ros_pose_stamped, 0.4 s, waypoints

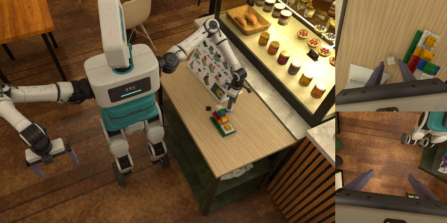R 366 -392 1150, 0 0 -100, 0 100 0, 128. L 188 600 854, 1 0 -100, 53 -85 0, 52. Base. Camera 977 -154 2146, -56 23 -80, 40 92 -2
right_pose: {position: {x: 0.3656, y: -0.3918, z: 1.1499}, orientation: {x: 0.001, y: 1.000, z: 0.000, w: 0.000}}
right_gripper: {position: 0.1280}
left_pose: {position: {x: 0.1878, y: 0.5996, z: 0.8544}, orientation: {x: 0.962, y: 0.273, z: 0.003, w: 0.001}}
left_gripper: {position: 0.0517}
base: {forward: 0.0000, left: 0.0000, turn_left: 0.000}

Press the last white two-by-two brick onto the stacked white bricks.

right_pose: {position: {x: 0.3655, y: -0.3923, z: 1.1505}, orientation: {x: 0.000, y: 1.000, z: 0.000, w: 0.000}}
left_pose: {position: {x: 0.1852, y: 0.5992, z: 0.8479}, orientation: {x: 0.959, y: 0.283, z: 0.002, w: 0.001}}
